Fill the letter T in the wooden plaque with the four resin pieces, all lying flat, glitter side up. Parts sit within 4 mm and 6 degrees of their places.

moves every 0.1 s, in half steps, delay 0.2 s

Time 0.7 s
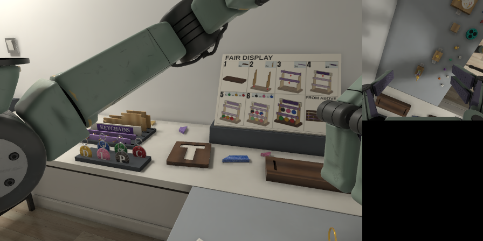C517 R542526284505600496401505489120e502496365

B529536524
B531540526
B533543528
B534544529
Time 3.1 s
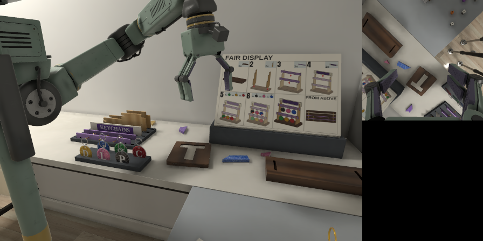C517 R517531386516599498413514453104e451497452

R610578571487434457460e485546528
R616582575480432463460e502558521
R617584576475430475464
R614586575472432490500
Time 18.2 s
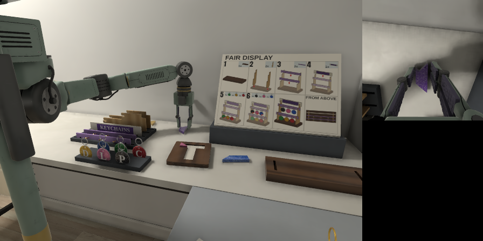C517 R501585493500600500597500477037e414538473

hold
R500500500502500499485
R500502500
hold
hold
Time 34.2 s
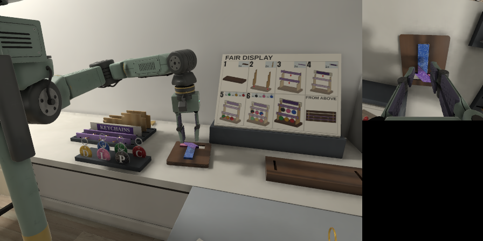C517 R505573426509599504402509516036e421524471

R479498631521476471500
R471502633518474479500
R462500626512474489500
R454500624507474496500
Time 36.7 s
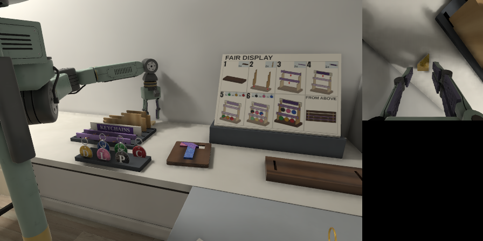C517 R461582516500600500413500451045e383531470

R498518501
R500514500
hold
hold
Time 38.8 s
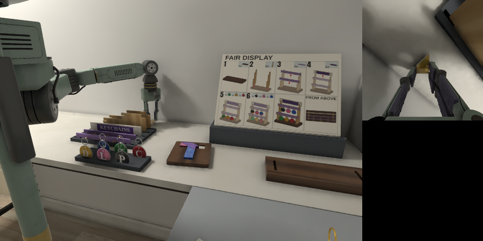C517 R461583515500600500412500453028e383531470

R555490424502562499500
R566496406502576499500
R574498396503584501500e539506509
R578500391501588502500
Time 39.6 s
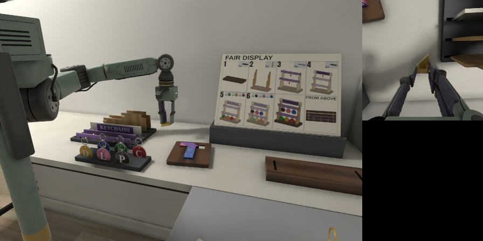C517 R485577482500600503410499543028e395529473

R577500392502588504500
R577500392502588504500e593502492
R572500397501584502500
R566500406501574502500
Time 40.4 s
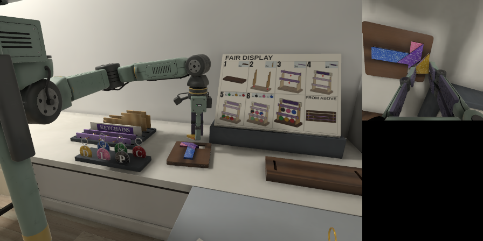C517 R514577440501600506504494600028e430527470

R507510492500506500500
R501508497
R500504500
hold
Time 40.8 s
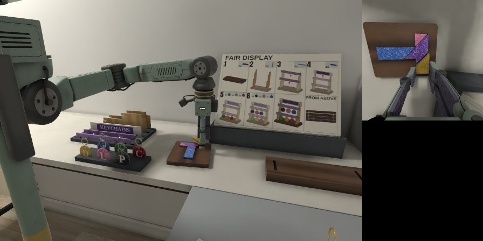C517 R518579435501600506519494598028e435527468

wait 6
R500502500
R500504500
R500506500500502500500
R500510500
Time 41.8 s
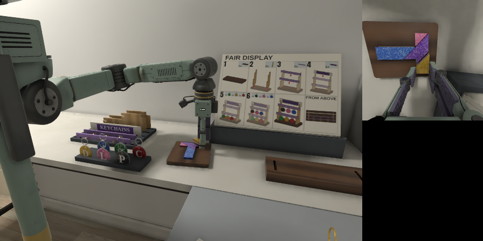C517 R518579435501600506519494598028e435528468

R500512500
R498508501
R496506502
R497506499
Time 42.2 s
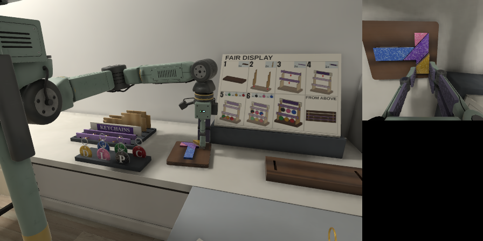C517 R518581435501600506520494598028e435529468

R500508496
R503506496496500502500
R502506499494500501500
R501504502491500500500
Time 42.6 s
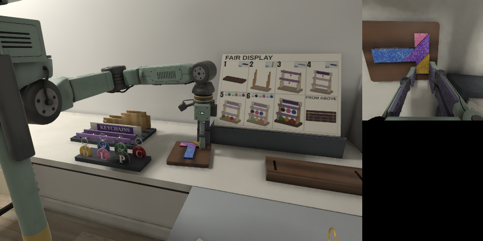C517 R517582436501600506519494598028e434529468

R499504503491500500500
hold
hold
hold
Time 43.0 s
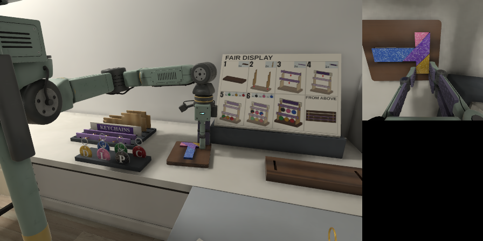C517 R517583435501600501520499598028e434531469

R500502500501500502510
R500502500500500500507
hold
R500500500
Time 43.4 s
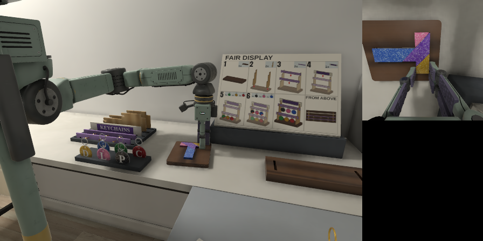C517 R517583436500600500520500598029e434531469

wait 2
R500486500
R497470499501500497540
R492440497506500490540
R485418492509500479540
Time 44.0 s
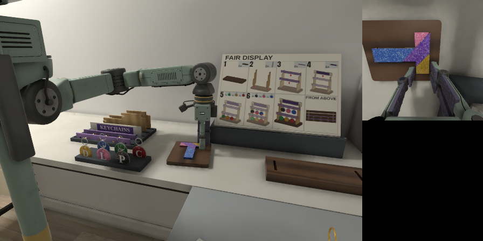C517 R517584436500600500520500598035e433531469

R476404488516500467540e443462512
R470408486519500458540e428468513
R470432486519500458540e430486512
R473454487518500461532
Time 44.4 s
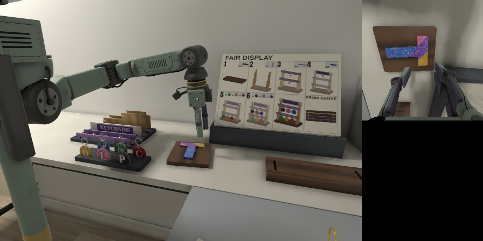C517 R514567434515599507519490598059e426524470

R479480491513500473500
R488494495507500483500
R496500497
hold
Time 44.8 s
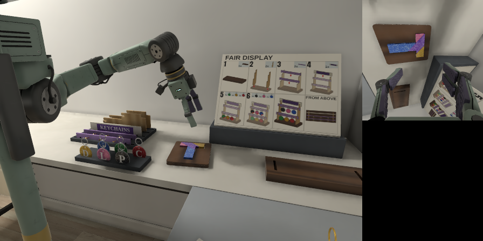C517 R509557432540590519514474595094e413522472

hold
hold
hold
hold
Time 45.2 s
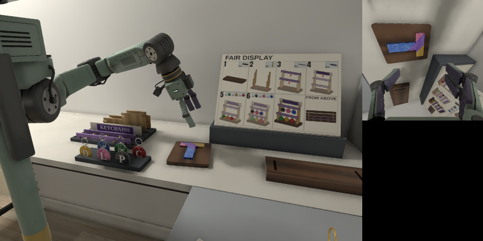C517 R508557431542588520513473595100e412523472

hold
hold
hold
hold
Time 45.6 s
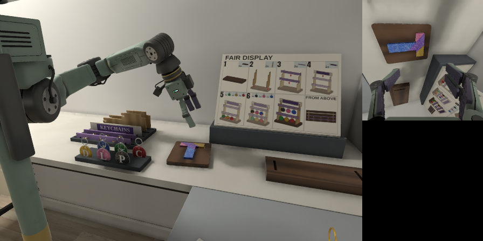C517 R508557431542588520513473595100e412523472

hold
hold
hold
hold
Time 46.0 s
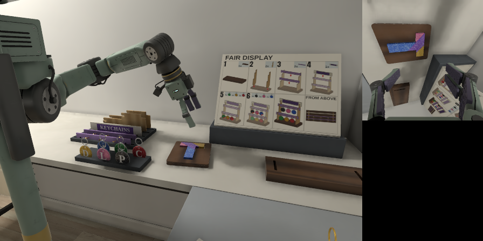C517 R508557431542588520513473595100e412523472

done
